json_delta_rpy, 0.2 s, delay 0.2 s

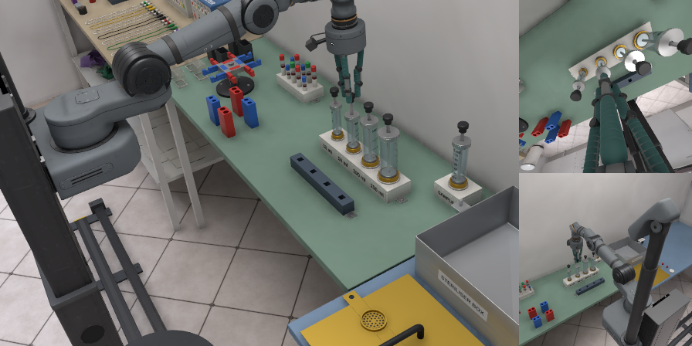R 741 -34 228, 2 -3 -100, 25 -97 3, 24. Base. Camera -45 -1207 1069, 31 74 -60, 87 -47 -13

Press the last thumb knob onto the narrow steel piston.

{"arm": {"position": {"x": -0.2, "y": -0.4, "z": -6.3}, "grip": 0.00}}
